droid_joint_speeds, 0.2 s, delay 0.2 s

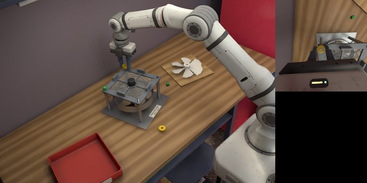R joints -14 44 65 0 72 83, 707 163 152, 0 0 -100, -93 -37 0, 28. Torso joints 481. Camera -188 773 941, 60 -44 -66, -66 -75 -9

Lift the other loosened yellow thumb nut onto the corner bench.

[0.00, 0.00, 0.00, 0.01, 0.00, -2.09, 0.83, 0.000]
